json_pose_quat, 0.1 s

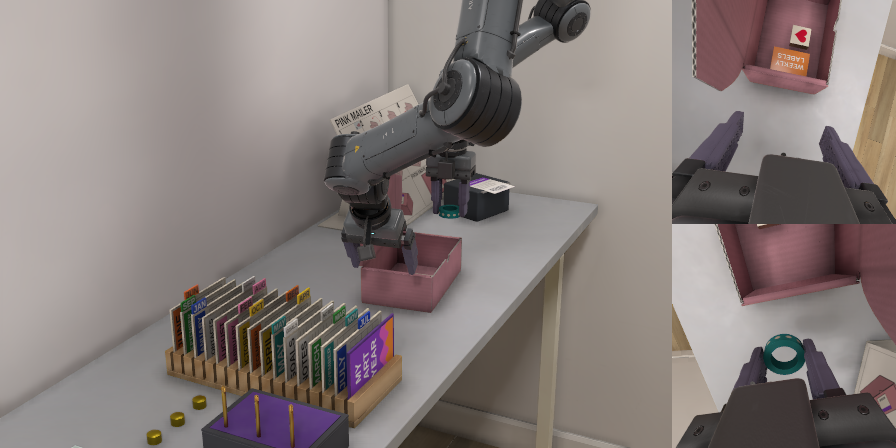R 203 -204 894, 0 0 -100, 100 -6 0, 46. L 246 155 911, -2 -50 -87, -100 4 0, 94. Base. Camera -181 1647 1552, 31 -89 -34, -95 -32 -3
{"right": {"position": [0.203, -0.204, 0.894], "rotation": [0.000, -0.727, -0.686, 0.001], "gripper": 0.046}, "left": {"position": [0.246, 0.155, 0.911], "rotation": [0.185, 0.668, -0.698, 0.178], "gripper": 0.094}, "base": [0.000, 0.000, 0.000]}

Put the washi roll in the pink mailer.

{"right": {"position": [0.211, -0.157, 0.898], "rotation": [0.000, -0.728, -0.686, 0.001], "gripper": 0.038}, "left": {"position": [0.246, 0.156, 0.911]}}
